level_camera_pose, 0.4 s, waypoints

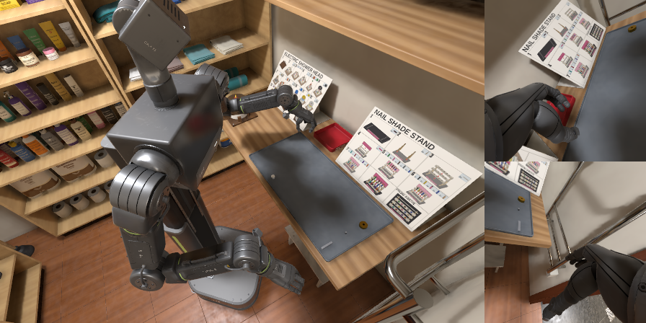R 40 787 204, 0 100 0, 96 0 -27, 81, tips 13 -10 103, 18 89 104, 3 90 105, -11 90 102, -24 88 86. L 208 763 827, -1 100 0, -99 -1 15, 37, tips 13 -14 104, 20 -64 105, 5 -64 105, -9 -34 56, -18 -33 50. Base. Camera 925, -8 75 65, 99 11 0
R510697301500600500596500473081t500500500i500500500m500500500r500500500l500500500 L552691457499600500401499515037t500500500i500500500m500500500r500500500l500500500 B500500500

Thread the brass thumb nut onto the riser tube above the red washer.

L573697418500600500406500534037
